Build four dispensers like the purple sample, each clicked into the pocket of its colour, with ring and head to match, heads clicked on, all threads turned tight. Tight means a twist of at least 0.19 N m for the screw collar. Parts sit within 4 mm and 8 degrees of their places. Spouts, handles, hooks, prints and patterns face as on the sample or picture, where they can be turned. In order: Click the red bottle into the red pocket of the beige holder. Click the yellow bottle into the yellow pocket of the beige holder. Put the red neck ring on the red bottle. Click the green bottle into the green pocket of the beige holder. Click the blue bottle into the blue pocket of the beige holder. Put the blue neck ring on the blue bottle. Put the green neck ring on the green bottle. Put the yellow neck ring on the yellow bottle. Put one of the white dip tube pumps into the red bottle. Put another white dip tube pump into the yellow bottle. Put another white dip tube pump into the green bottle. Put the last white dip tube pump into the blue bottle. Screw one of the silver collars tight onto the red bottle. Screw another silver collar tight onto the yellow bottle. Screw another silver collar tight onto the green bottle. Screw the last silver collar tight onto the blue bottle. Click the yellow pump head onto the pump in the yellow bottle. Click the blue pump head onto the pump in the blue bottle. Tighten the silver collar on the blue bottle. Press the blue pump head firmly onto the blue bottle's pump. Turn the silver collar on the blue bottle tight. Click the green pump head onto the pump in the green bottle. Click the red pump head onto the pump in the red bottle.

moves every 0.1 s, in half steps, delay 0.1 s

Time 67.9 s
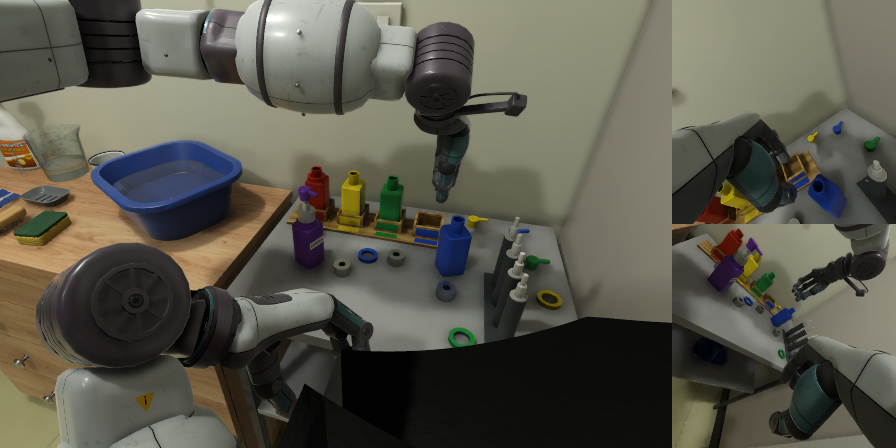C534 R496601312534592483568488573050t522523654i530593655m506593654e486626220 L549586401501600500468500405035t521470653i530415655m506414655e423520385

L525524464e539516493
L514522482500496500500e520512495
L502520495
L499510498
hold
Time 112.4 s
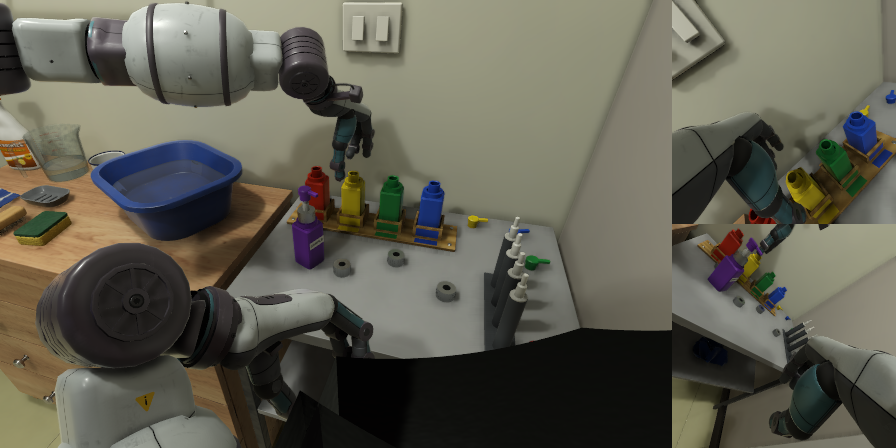C534 R496601312534592483568488573050t522523654i530593655m506593654e486626220 L507590438503600503449504414103t524508653i528375654m505394654e381521382

Lt498503499m500486499
hold
L500498500t499496501i500503501m500504500
L502492499t499493501i500506501m500509500
L508484494500502500500t500489501i500509501m500512500
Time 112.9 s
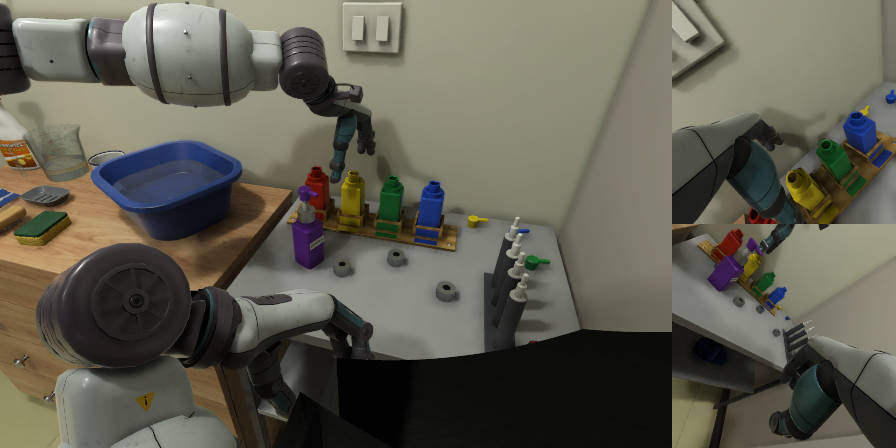C534 R496601312534592483568488573050t522523654i530593655m506593654e486626220 L507589438503600503449504414119t522512652i530372654m506373654e381521382

L517478485500504500500t500489500i500510500m500512500
L528476476498504501500t500489500i500510500m500511500
L539476466498506501500t500489500i500510500m500511500
L549480459500508500500t500489500i500511500m500511500e532490507
L554486455500510500500t500489500i500511500m500511500e535488508
